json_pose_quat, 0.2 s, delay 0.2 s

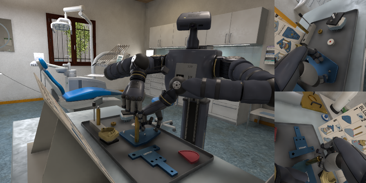R 576 29 115, 0 0 -100, 89 46 0, 0, tips 5 38 124, 26 55 125, 7 45 69, -10 41 62, -21 41 57. L 464 10 32, 0 0 -100, -49 87 0, 40, tips 15 -19 124, 23 -74 125, 7 -75 125, -10 -40 66, -22 -39 59. Camera 1031 389 330, -76 -61 -20, -63 77 3
{"right": {"position": [0.576, 0.029, 0.115], "rotation": [0.001, -0.518, -0.855, -0.001], "gripper": 0.000, "thumb": [0.005, 0.038, 0.124], "index": [0.026, 0.055, 0.125], "middle": [0.007, 0.045, 0.069], "ring": [-0.010, 0.041, 0.062], "little": [-0.021, 0.041, 0.057]}, "left": {"position": [0.464, 0.010, 0.032], "rotation": [0.000, -0.253, 0.967, -0.001], "gripper": 0.040, "thumb": [0.015, -0.019, 0.124], "index": [0.023, -0.074, 0.125], "middle": [0.007, -0.075, 0.125], "ring": [-0.010, -0.040, 0.066], "little": [-0.022, -0.039, 0.059]}}

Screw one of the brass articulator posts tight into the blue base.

{"right": {"position": [0.577, 0.029, 0.114], "rotation": [0.001, -0.518, -0.856, -0.001], "thumb": [0.017, 0.046, 0.122], "index": [0.021, 0.047, 0.122], "little": [-0.021, 0.041, 0.056]}, "left": {"position": [0.464, 0.013, 0.021], "rotation": [-0.001, -0.254, 0.967, 0.000], "gripper": 0.044, "thumb": [0.016, -0.015, 0.125], "index": [0.024, -0.075, 0.126], "middle": [0.006, -0.075, 0.126], "ring": [-0.010, -0.040, 0.067], "little": [-0.021, -0.039, 0.059]}}
